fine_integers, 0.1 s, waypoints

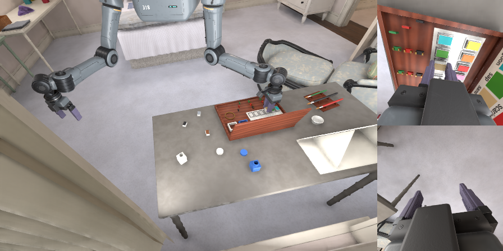R 519 -439 167, 0 0 -100, 0 -100 0, 94. L 186 582 52, 0 0 -100, 91 42 0, 29. Base. Camera 992 375 789, -62 -22 -75, -23 97 -9
51923,-43862,16679,-31414,0,1,9400,18605,58235,5159,-16847,-26445,-4,2875,0,0,0

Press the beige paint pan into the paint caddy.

51916,-43888,16644,-31415,0,0,9400,18706,58234,4197,-16850,-26452,3,1886,-22,-5,2
